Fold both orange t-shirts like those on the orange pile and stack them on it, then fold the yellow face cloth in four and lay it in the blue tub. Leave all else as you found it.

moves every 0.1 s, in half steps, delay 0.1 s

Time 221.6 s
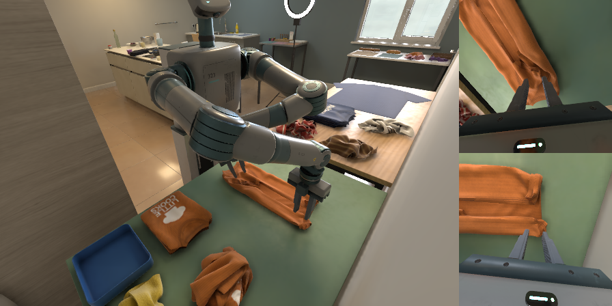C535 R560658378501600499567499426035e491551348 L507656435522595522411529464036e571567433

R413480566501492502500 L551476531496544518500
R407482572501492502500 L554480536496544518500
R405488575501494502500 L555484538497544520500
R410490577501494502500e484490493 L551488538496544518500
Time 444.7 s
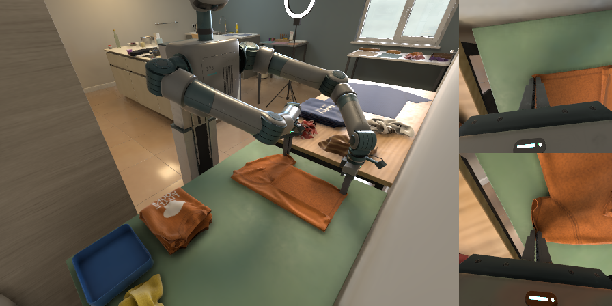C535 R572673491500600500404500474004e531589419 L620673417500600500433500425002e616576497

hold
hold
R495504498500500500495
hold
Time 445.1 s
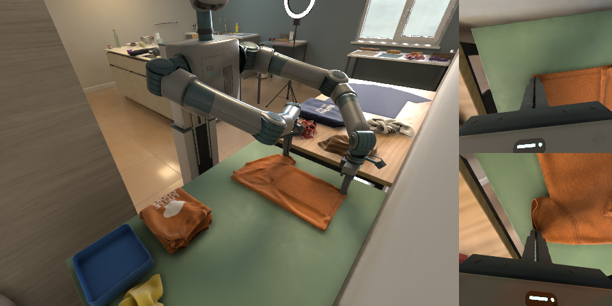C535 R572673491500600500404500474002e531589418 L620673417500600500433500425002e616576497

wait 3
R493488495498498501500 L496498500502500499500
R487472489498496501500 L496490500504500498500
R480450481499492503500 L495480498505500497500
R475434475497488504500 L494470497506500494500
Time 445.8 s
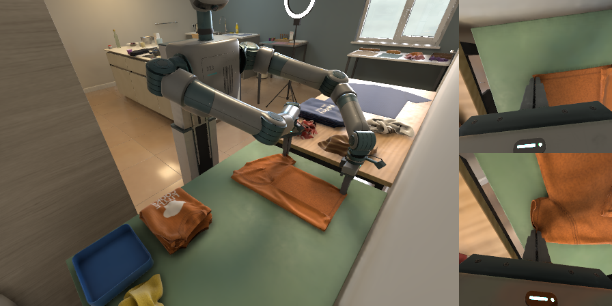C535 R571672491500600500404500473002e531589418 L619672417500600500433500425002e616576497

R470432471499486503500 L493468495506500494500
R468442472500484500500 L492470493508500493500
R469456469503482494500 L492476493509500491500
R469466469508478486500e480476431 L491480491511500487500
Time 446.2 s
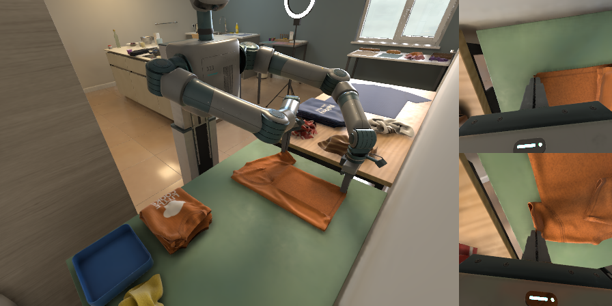C535 R567662486499600500406499466002e531583411 L619668416503600503433505426002e616573495

R468472467510476481500e470484421 L488484491513500486500
R467476470512476477500e464490417 L486486487515500485500
R467480470514476476500e456496417 L486486487515500485500
R467484470514476476500 L485488485514500483500
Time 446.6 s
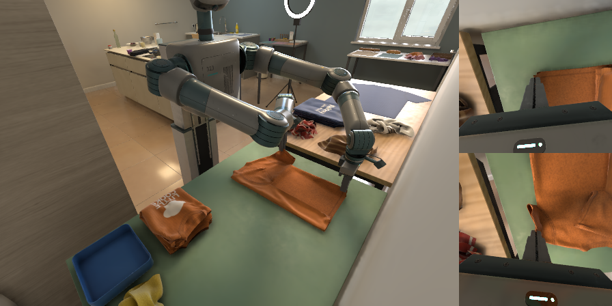C535 R563657481508600505411509455002e527580400 L617666415510599510434514426002e614571489

R467486470514474476500 L485488485512500484500
R466490468513474479500 L485492485512502484500
R466492468513474479500 L485492485512502484500
R466496468514474481500 L486494487514502483500
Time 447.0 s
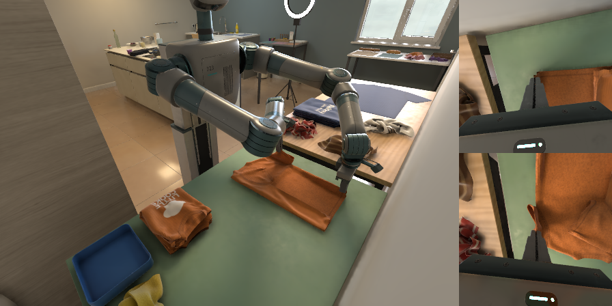C535 R558655477520597514420524445002e520580387 L615664412518597517436524427002e610570481

R466496468517472481500 L486494487514502483500
R466498468518472483500 L486496487512502484500
R466498466516470484500 L486496487511502483500
R466498468517470486500 L486496487511502483500
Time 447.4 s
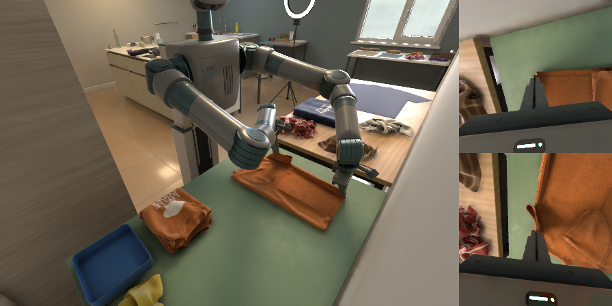C535 R553654471527593526432537437002e509582375 L614664410526594523437535430002e606570474

R466498466517470486500e419488428 L484496488511502483500
R465498465517470486500e416486430 L485496485512502484500
R463500461517470486500e415480433 L485498485512502484500
R459502459518470488500 L484498484514502483500
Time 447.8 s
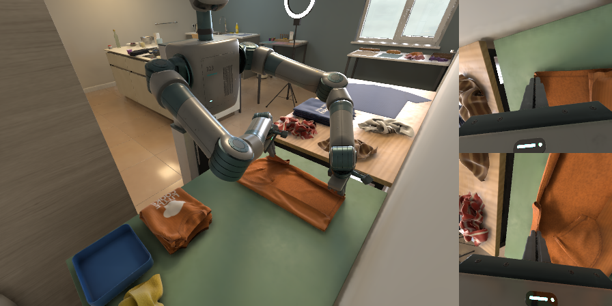C535 R548654466529588539447548430002e496582364 L612663408535589528440545433002e601571467

R455504452518470488500 L481500483513502482500
R450510447519470489500 L478502480513502482500
R447514445519470489500 L478504480514502481500e431518442
R446518443520472491500 L479504478513504482500e430520443
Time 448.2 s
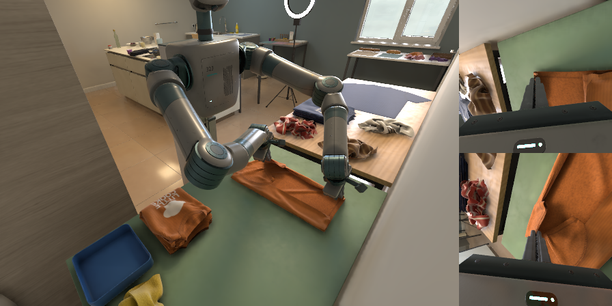C535 R541655459527581552462558428002e482578354 L609664405543583534444555438002e593572459

R448520442518474492500 L479504479513504482500e430520447
R449520441515478494500 L479506479510504485500
R448522444513482495500 L480508481508504486500
R449524446510484497500 L480508481507504487500
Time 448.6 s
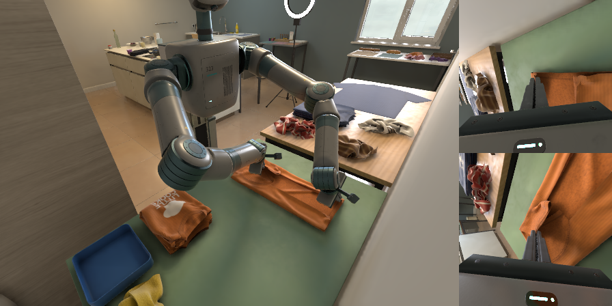C535 R533658449522574563475567430002e470571347 L606665401551576539449564443002e583575450

R454522454508486498500 L482508485506504490500
R462518464505488497500 L486506487504504491500
R475512480504492498500
hold
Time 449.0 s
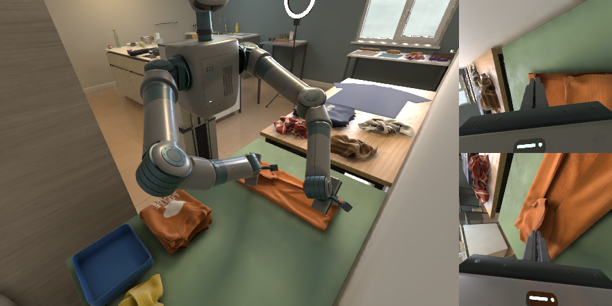C535 R526662441518570569482571432002e459574344 L603666398556572541452569446002e575579446

hold
hold
L499498503
hold
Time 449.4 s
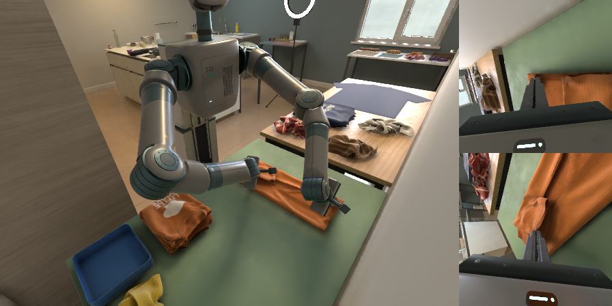C535 R524663439517570570483572432002e456575344 L603667398558571541452570447002e573579445

hold
hold
R501498506 L501498506
hold
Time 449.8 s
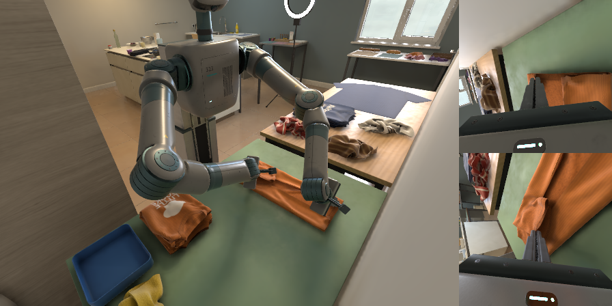C535 R524663439517570570483572432002e456575344 L602667397558571541452570447002e573579445

hold
hold
hold
R497502499502498499500 L498498501500498500500
R494506494 L497500499
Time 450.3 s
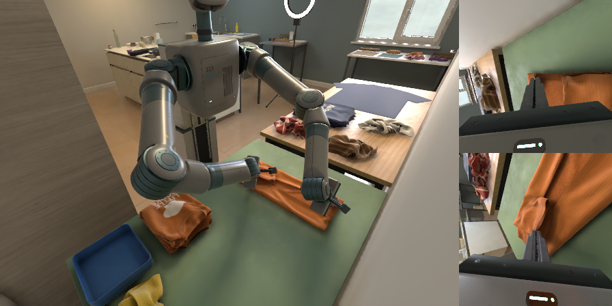C535 R524663440517570570483572432002e456575344 L603667398558571541452570447002e574579445

R490510490504498498500 L495502496
R485512485504498498500e475516500 L492502493497498499500
R482514485 L490502490496500497500
R481516483 L488502491
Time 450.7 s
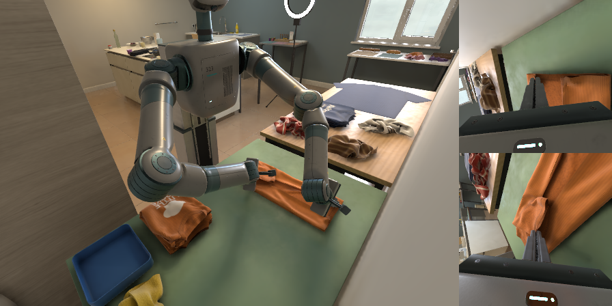C535 R523664438517569571485573433002e453577344 L602668397557571542453570446002e572580444

R483514486 L489504492498502496500
R487510489500498500500 L492504493
R492506493 L494502497499502498500
hold
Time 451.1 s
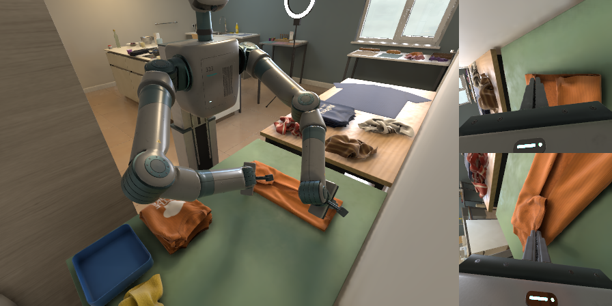C535 R520667435517568571485573434002e450579344 L600668395558570540454570446002e569581443

hold
hold
hold
R499496503500500500512 L499494503498500501512
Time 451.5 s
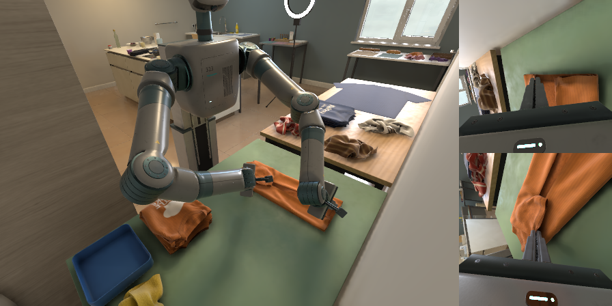C535 R520667434516568572486573434002e449579344 L600669394559570540453570446002e569582443

R499492503 L499492503
hold
L500494504500500500500
hold
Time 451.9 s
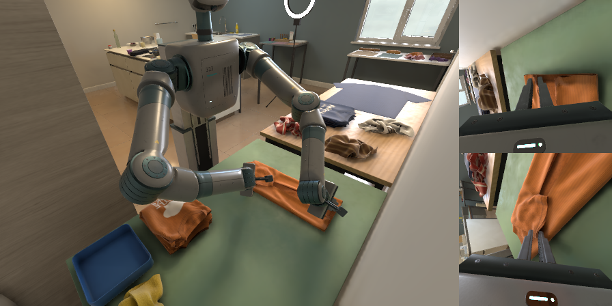C535 R520667434516568572486573434014e449579344 L600668394559571539453569445014e570581443

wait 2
R496486484 L485484494
R490472469498500501521 L472470486498500501521
R486460462494496501500 L465452490495506507500
R483454468488492502500 L468440504491512516500e564438522
